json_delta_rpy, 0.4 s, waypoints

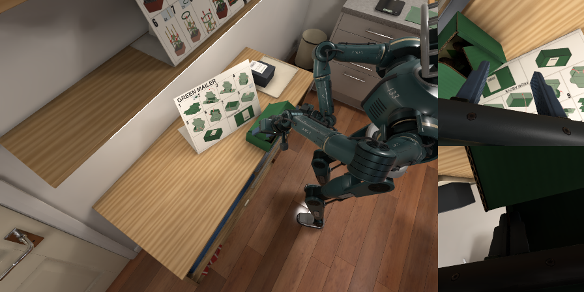R 439 -46 948, 93 -28 -22, 29 96 2, 2. L 517 201 1032, 43 -19 -88, 86 37 34, 57. Base. Camera 496 814 1863, 17 -50 -85, -95 -32 0

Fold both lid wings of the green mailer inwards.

{"right": {"position": {"x": 0.3, "y": 0.1, "z": -1.0}, "rotation": {"roll": 0.2, "pitch": 0.1, "yaw": -0.3}, "grip": 0.00}, "left": {"position": {"x": -20.1, "y": -54.7, "z": 20.6}, "rotation": {"roll": 11.7, "pitch": 19.5, "yaw": -22.1}, "grip": 0.62}, "base": {"forward": 0.0, "left": -0.3, "turn_left": 0.0}}
